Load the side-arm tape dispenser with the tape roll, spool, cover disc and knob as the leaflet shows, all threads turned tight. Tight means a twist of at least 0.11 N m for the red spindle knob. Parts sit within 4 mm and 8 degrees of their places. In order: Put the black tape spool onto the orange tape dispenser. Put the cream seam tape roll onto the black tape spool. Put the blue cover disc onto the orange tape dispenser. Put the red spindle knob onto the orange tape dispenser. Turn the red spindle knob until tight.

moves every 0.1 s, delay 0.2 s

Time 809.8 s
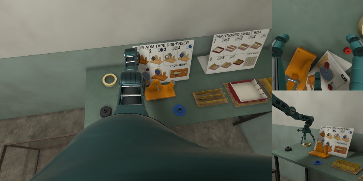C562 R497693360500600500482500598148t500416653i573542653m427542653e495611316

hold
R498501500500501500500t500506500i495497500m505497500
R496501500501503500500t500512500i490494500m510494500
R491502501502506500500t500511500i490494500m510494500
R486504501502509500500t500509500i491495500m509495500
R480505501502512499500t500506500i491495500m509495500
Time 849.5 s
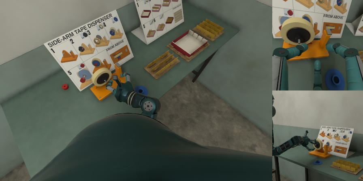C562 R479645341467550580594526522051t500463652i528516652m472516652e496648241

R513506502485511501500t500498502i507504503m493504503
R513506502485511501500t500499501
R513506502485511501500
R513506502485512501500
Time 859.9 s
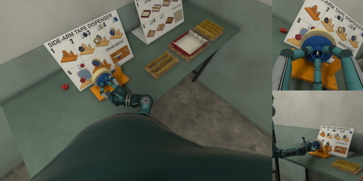C562 R461651344435509576576500565029t500477651i519511652m480511652e498648247

Ri471485482m528485483
Ri471485482m528485483
R499500501501500501500i471485482m528485483
R499501502502500502500i471485482m528485483
R498501502504500503500i471486482m528485483
R498501503505501504500i471486482m528485483
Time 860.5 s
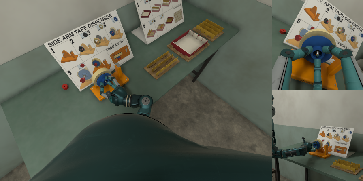C562 R461651344435507576576500565029t500477651i519511652m480511652e498648247

R497501504i471486482m528485483
R497500504501500501500i471486482m528485483
R498500503i471486481m528485483
R499499502i471486481m528485483
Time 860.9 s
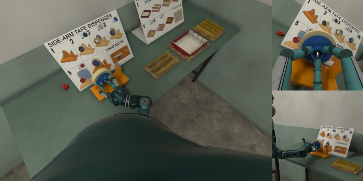C562 R460651345436500577577500564029t500477651i519511652m480511652e498648248

Ri471486482m528485483
R499500500i471486482m528485483
Ri471486482m528485483
Ri471486482m528485483
Rt500516493i477489487m522489488
R500500500501500499500t500505498i492496497m508496497
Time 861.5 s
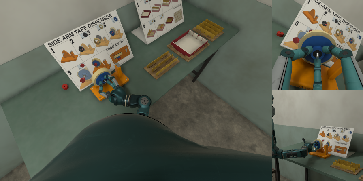C562 R459651346436500576576500564028t500477651i519511652m480511652e498648248

Rt500499500i501500500m499500500
R500500500501500499500t500499500
Rt500498500i501501500m499501500
R501500500t500498500i501501500m499501500
R501500499t500497500i502501500m498501500
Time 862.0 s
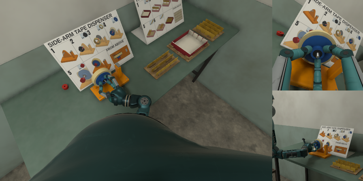C562 R459651346436500576576498564033t500475652i521512652m479512652e498648248

hold
Rt500500499i502501500m498501500
Rt500499500i502501500
Ri502501500m498501500
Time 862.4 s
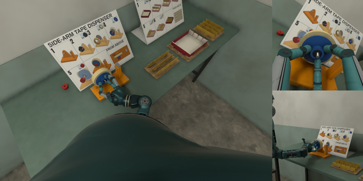C562 R460651345436500576576498564038t500472652i523513652m477514652e498648248

Rt500496501i504502500m497502500
R502500498t500494501i505503500m495503500
R504500495
R507500492500500499500
R509500490499500499500t500501500i499500500m501500500
R508499488496500497500t500505499i494497499m506496499
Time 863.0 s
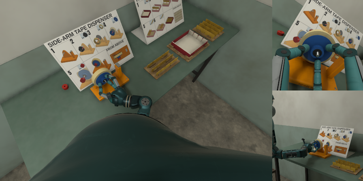C562 R460651344435500576576498565049t500467653i528516652m472516652e498648247

R506499487494501495500t500502500i498499500m502499500
R501498487492501493500t500504499i495497499m505497499
R495497487489501492500t500499500i502501500m498501500
R487496487487502491500
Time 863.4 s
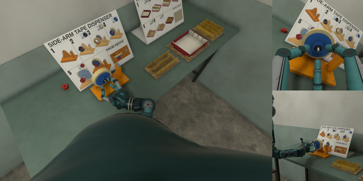C562 R464651339436507577577498564043t500470652i526515652m474515652e497648243

R480496488485502490500
R474495488485501490500
R470495487485501491500
R467497488485502491500
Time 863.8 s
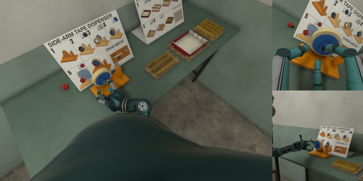C562 R459650334440530575578500562046t500469652i527516652m473516652e496648239

R464498490485502491500
R461499492485503490500
R460501495485505490500
R459503498486506490500
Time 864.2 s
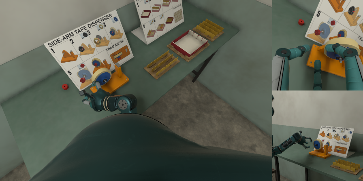C562 R445649329449554567580502560046t500469652i527516652m473516652e498648243

R458504501487507490500
R457504504488508489500
R456505506489508488500
R457506509489507488500
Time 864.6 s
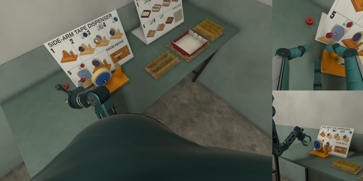C562 R427651328464574558585501552047t500469652i527516652m473516652e490647257

R459507512489506489500
R462508514489505489500
R466507516490504489500
R472506518490504490500
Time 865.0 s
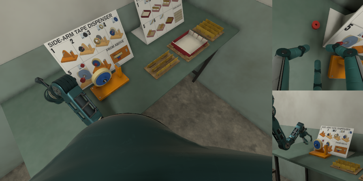C562 R410654331485587547590492542047t500469652i527516652m473516652e472640272

R477506518490504492500
R483505520490505494500
R487504521490505496500
R492503522489506498500
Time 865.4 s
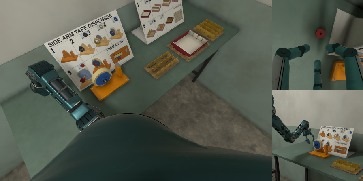C562 R397657338502594533591484538047t500469652i527516652m473516652e456626284

R495503521490507499500
R499502518491507500500
R500501514493506501500
R501500510495505501500
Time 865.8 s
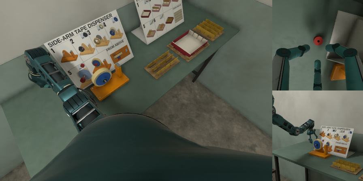C562 R393659347510598518594485532047t500469652i527516652m473516652e449612296

R501500506497503501500
R501500504
hold
hold
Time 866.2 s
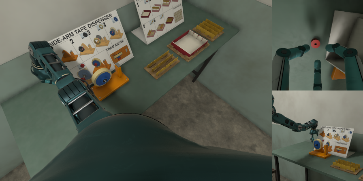C562 R393659351510599508596488526047t500469652i527516652m473516652e448604302

hold
R500504499
R499509499
R499516499
R499520499500500501500
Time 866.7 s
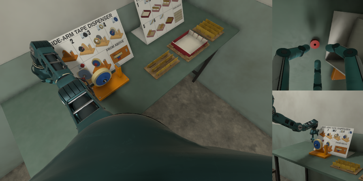C562 R394660352510599509596489526047t500469652i527516652m473516652e448605302

R499522499
R500520500
R500515500
R500511500
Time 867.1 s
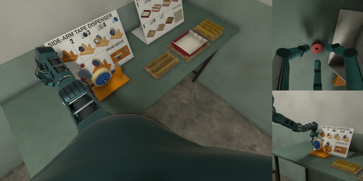C562 R393668351509599508596489526047t500469652i527516652m473516652e448605301

R500507500
R500504500
hold
hold
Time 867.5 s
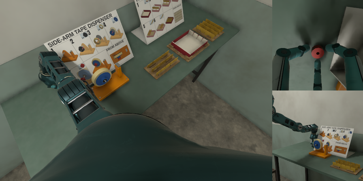C562 R393673351509599508596489526047t500469652i527516652m473516652e448604302

Rt500502500i498499500m502499500
Rt500504500i496498500m503498500
hold
Rt500504500i497498500m503498500
Rt500504500i497498500m503498500
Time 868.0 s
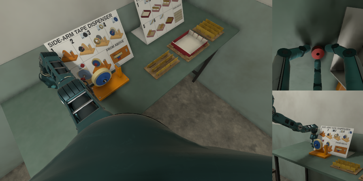C562 R393674351509599508596489526042t500472652i525515652m475515652e448604302

Rt500504500i497498500m503498500
Rt500504500i497498500m503498500
Rt500504500i496498500m503498500
Rt500504500m503498500
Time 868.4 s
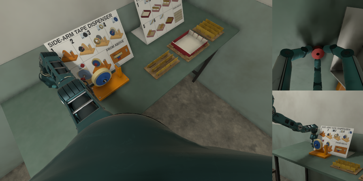C562 R393674351509599508596489526033t500476652i522513652m478513652e448604302

Rt500503499i496498499m504498499
Rt500511494i485491492m515491492
Rt500520490i475486485m525486485
Rt500522488i472484482m527484482
Ri474485483m526485484
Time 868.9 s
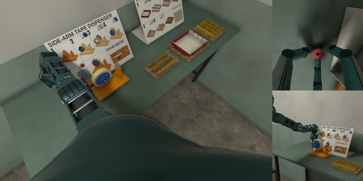C562 R393673351509599508596489526028t500479652i519511652m480511652e448604302

hold
hold
R500496500
R500491500
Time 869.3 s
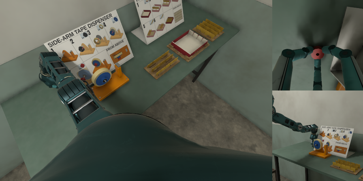C562 R393674351509599508596489526026t500479651i518511651m481511651e448604302

R500484500
R501478500
R501475500
R500477500
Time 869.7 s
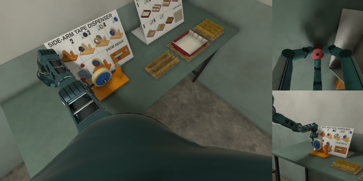C562 R393668351509599509596489526026t500479651i518511651m481511651e448605301

R500482500
R500488500
R500494500
hold
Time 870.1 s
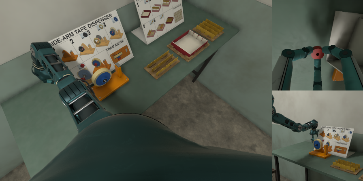C562 R393660351509599509596489526026t500479651i518511651m481511651e449605301

hold
hold
B496500500
B484500500
B470500500
